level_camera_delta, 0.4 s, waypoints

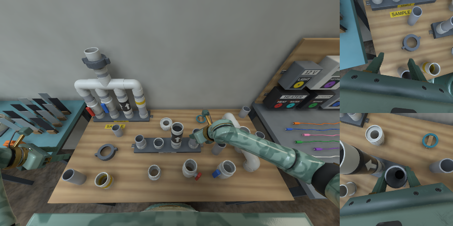R 134 546 318, -27 85 45, 86 0 51, 47. L -472 508 202, 21 87 45, 91 0 -42, 66. Base. Head 0 50. Camera 1396, 0 77 64, 100 0 0

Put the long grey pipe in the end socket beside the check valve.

R501501500500500500524 L500500500 B500500500
